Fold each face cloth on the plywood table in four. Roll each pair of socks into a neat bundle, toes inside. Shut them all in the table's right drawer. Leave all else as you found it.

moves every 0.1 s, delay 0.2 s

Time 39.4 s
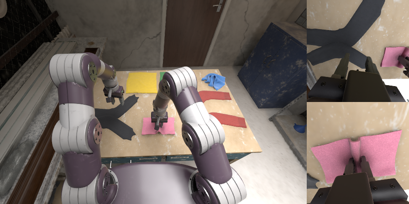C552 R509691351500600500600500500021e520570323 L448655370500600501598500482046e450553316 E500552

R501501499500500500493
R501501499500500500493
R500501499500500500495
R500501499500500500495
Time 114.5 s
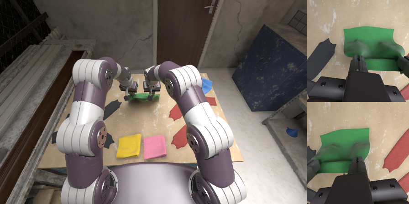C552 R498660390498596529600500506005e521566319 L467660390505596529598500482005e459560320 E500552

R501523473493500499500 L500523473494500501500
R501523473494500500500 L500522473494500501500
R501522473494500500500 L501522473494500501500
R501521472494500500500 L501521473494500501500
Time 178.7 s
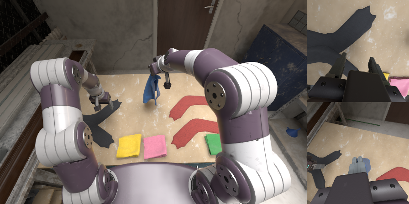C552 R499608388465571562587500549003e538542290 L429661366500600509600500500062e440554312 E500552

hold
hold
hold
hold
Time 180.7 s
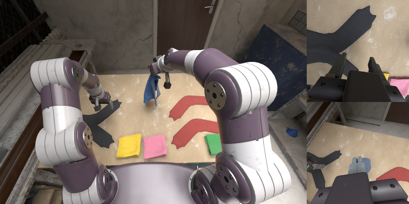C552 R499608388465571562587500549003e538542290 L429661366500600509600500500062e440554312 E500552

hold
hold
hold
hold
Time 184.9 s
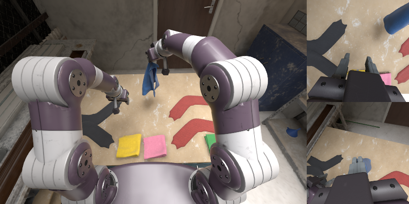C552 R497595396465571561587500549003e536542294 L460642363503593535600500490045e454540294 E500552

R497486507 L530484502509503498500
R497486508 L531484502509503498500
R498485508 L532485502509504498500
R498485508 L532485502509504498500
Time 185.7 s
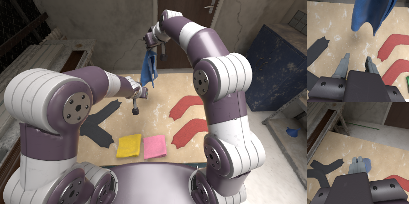C552 R495584404465571561587500549003e535544301 L486629366511581558598500481045e460539282 E500552

R499495502 L509496500e502501499
R500498500 L503498499501501499500e501500500
Le500500500
L500499499
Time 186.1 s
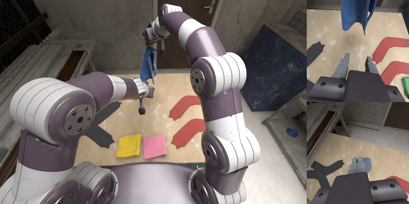C552 R494581406465571562587500549003e534546303 L493627367513577563598500479045e461542279 E500552

hold
hold
hold
hold
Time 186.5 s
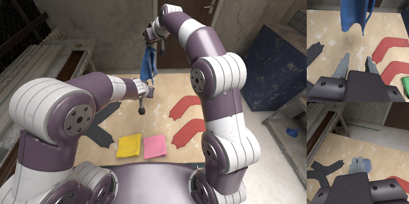C552 R494581406465571562587500549003e534546303 L493627367514577563598499479045e461542279 E500552

hold
hold
hold
hold
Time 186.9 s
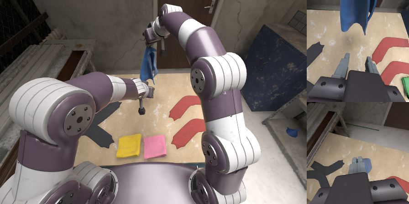C552 R494581406465571562587500549003e534546303 L493627367514577563598499479045e461542279 E500552

hold
hold
hold
hold
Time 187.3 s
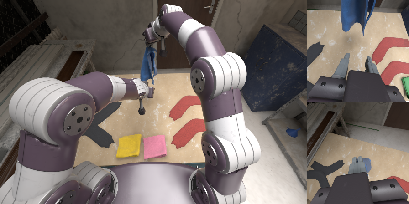C552 R494581406465571562587500549003e534546303 L493627367514577563598499479045e461542279 E500552

hold
hold
hold
hold
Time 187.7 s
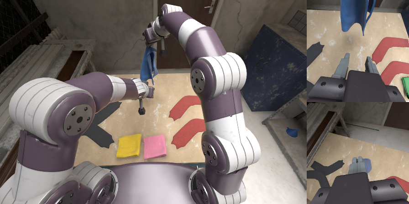C552 R494581406465571562587500549003e534546303 L493627367514577563598499479045e461542279 E500552

hold
hold
hold
hold
hold
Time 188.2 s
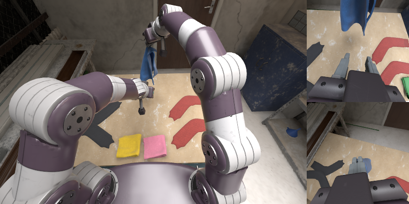C552 R494581406465571562587500549003e534546303 L493627367514577563598499479045e461542279 E500552

hold
hold
L502500502501499500495
L505502506502498500500
L507503510504498500500e505511506
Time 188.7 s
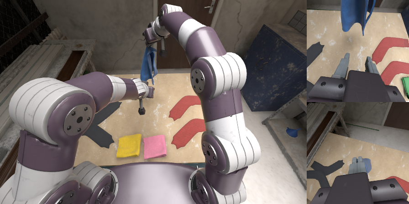C552 R494581406465571562587500549003e534546303 L493627367514576563598500479045e461542279 E500552

Re500501501 L509503513505497499500e506513507
Re500499501 L509503515506497499500e506515507
Re500498501 L508503515506497499500e506516507
L507503515506497499500e506515508
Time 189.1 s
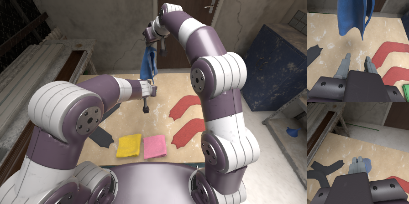C552 R494580406465571562587500549003e534545303 L496628372512573568599500483040e463546281 E500552

L506503515506497499500
L505503515505497499500
L504502516505497499500
L503503516504498499500
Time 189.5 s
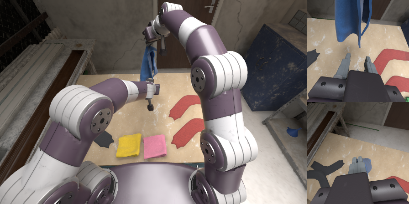C552 R494580406465571562587500549003e534545303 L499629380509566574599500488040e466552285 E500552

L502503516503499500500
L502504516503500500500
L502503516503500500500
L501503516503499500500
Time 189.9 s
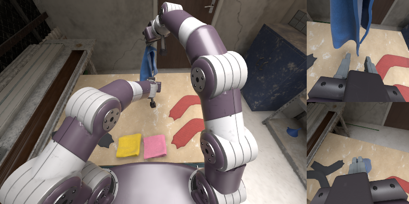C552 R494580406465571562587500549003e534545303 L500631387508563578599500490040e468558289 E500552

L500503516503499499500
L500502513
L500501509502500500500
L500500504
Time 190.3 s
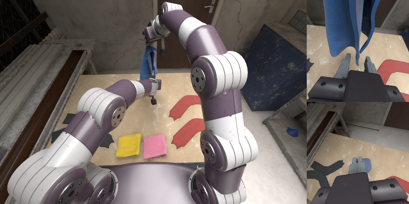C552 R494580405465571562587500549003e534545303 L501633395508560580600499491040e470563294 E500552

hold
hold
hold
hold
L500499500500500500460
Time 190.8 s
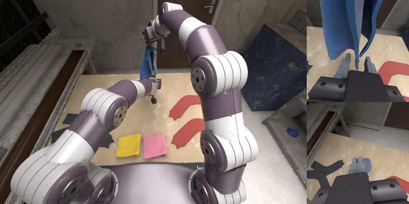C552 R494580405465571562587500549003e534545303 L501633396507559581600500491040e470565295 E500552

hold
hold
hold
hold
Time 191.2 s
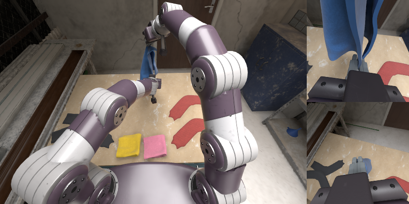C552 R494580405465571562587500549003e534545303 L501633397507559581600500491007e470565296 E500552

hold
hold
hold
hold
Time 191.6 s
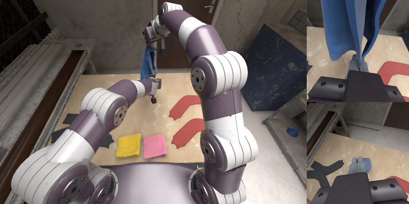C552 R494580405465571562587500549003e534545303 L501633397507559581600500491007e470565296 E500552

hold
hold
hold
R501501498 L495498499499503502500
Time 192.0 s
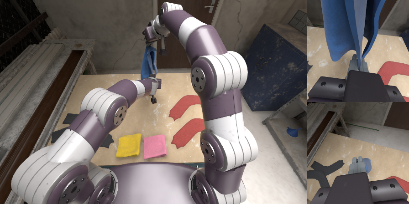C552 R494580405465571562587500549003e534545303 L501633397507559581600500491007e470565296 E500552

R502504498 L489496499498505505500
R503507497 L483495500496508508500
R504510497 L479494501495510510500
R505512497 L478493501495511511500
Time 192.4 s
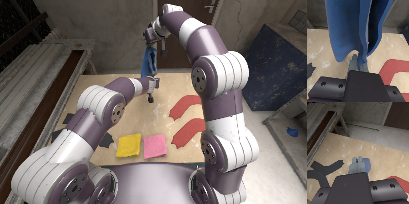C552 R495581405465571562587500549003e534545303 L498632397509561579599505486007e469563296 E500552

R505512497 L478494501495511512500
R505513497 L479494500495511511500
R505513497 L480494501496511511500
R505513498499500500500 L481494502498511512500
